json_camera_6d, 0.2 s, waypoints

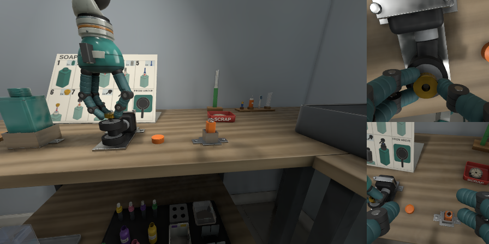R 34 -211 181, -22 42 88, 96 -8 28, 60, tips 0 -39 145, 12 38 146, -12 39 146. L -169 -23 304, 0 95 30, 99 3 -10, 16, tips 0 17 145, 12 -16 146, -12 -16 146. Base. Head 24 17. Camera 147, 0 -96 -29
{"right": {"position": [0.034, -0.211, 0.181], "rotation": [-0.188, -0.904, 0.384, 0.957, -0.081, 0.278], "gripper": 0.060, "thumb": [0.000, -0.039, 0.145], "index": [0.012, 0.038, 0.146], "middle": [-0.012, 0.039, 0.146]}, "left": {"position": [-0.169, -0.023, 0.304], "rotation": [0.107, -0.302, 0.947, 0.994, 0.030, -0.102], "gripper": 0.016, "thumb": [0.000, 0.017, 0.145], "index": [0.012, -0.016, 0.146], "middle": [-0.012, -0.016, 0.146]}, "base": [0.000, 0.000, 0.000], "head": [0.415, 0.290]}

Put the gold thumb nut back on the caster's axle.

{"right": {"position": [0.034, -0.211, 0.181], "rotation": [-0.188, -0.904, 0.384, 0.957, -0.081, 0.278], "gripper": 0.060, "thumb": [0.000, -0.039, 0.145], "index": [0.012, 0.038, 0.146], "middle": [-0.012, 0.039, 0.146]}, "left": {"position": [-0.169, -0.022, 0.306], "rotation": [0.107, -0.302, 0.947, 0.994, 0.030, -0.102], "gripper": 0.002, "thumb": [0.000, 0.000, 0.138], "index": [0.012, -0.003, 0.142], "middle": [-0.012, 0.000, 0.139]}, "base": [0.000, 0.000, 0.000], "head": [0.416, 0.290]}
